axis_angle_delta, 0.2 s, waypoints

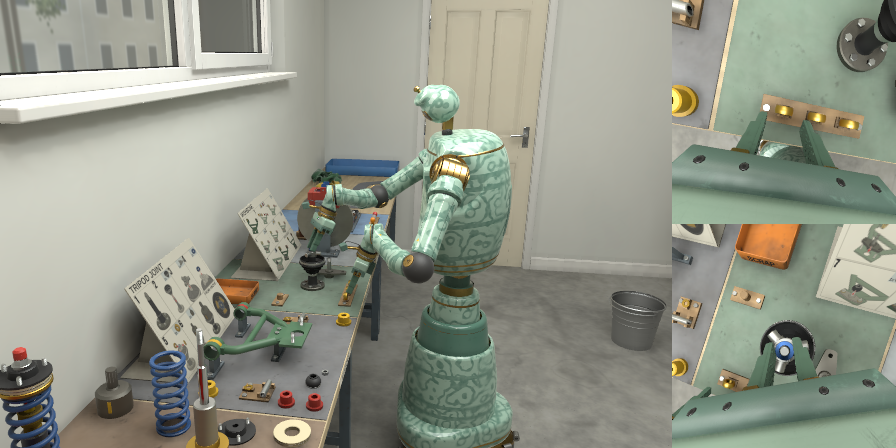R 535 58 157, 38 21 -90, 48 -88 0, 24. L 374 179 59, 37 -2 -93, -4 -100 1, 47. Base. Camera 179 1991 838, 13 -95 -29, -99 -14 0

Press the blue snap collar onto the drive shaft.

right position: 0.0 0.0 -0.1; rotation: 0.15 0.92 -0.37 0.4; gripper: 1.3
left position: 0.0 0.0 -0.1
base: 0.0 0.0 0.0
